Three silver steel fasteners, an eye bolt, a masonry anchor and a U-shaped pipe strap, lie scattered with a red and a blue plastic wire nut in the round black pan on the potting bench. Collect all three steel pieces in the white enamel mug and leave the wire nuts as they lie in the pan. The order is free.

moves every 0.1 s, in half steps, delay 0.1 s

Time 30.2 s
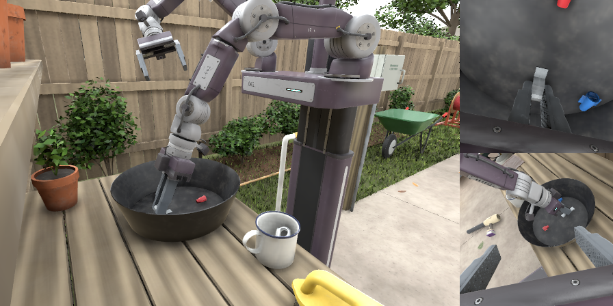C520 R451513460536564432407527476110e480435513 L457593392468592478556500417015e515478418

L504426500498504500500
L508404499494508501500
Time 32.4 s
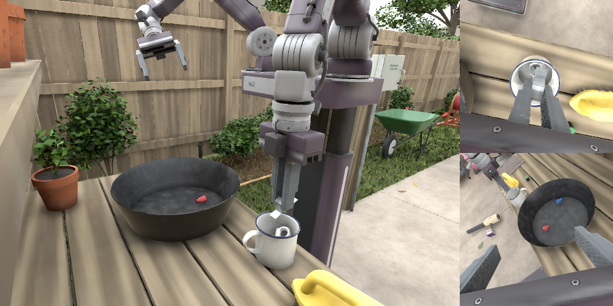C520 R451513460536564432407527476110e480435513 L527567359500600500555500417015e549447390

L496524498
L492548495
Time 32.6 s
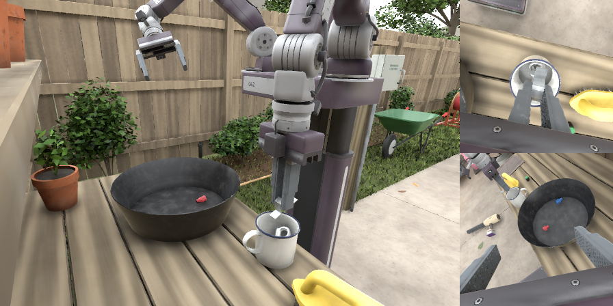C520 R451513460536564432407527476110e480435513 L527569359500600500555500417015e548449390

L489558493
L492552495
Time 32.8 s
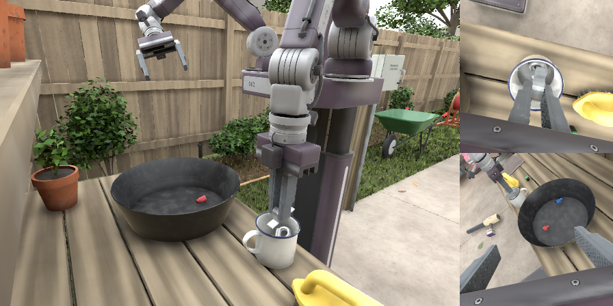C520 R451513460536564432407527476110e480435513 L526576358500600500555500417015e546455388

L496540498
L500528500498500502510
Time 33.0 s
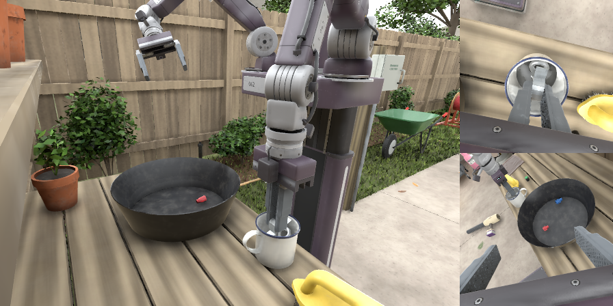C520 R451513460536564432407527476110e480435513 L525581358500600500555500417015e545459386

L502514502500500500507
hold
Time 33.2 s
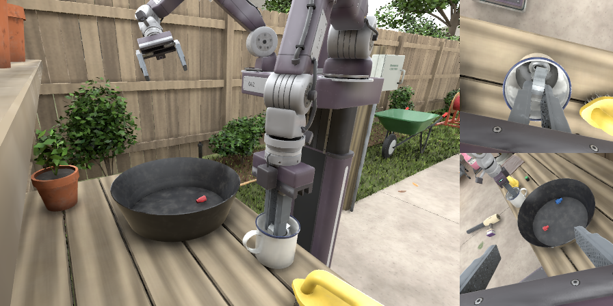C520 R451513460536564432407527476110e480434513 L525582358500600500555500417024e545460386

hold
hold
